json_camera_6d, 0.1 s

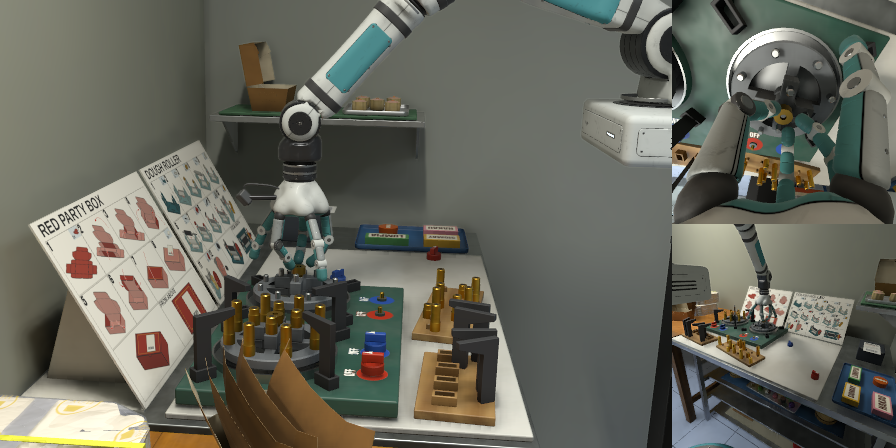R -67 66 1437, -2 97 23, 71 -15 68, 26, tips 0 -20 145, 91 -30 145, 17 13 145, -7 20 145, -91 -29 144. Base. Camera 525, 2 -97 -24
{"arm": {"position": [-0.067, 0.066, 1.437], "rotation": [-0.701, -0.177, 0.691, 0.713, -0.150, 0.685], "gripper": 0.026, "thumb": [0.000, -0.020, 0.145], "index": [0.091, -0.030, 0.145], "middle": [0.017, 0.013, 0.145], "ring": [-0.007, 0.020, 0.145], "little": [-0.091, -0.029, 0.144]}, "base": [0.000, 0.000, 0.000]}

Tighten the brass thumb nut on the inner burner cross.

{"arm": {"position": [-0.067, 0.067, 1.437], "rotation": [-0.701, -0.177, 0.690, 0.713, -0.150, 0.685], "gripper": 0.030, "thumb": [0.000, -0.022, 0.146], "index": [0.104, -0.034, 0.137], "middle": [0.015, 0.018, 0.146], "ring": [-0.012, 0.019, 0.146], "little": [-0.105, -0.034, 0.136]}, "base": [0.000, 0.000, 0.000]}
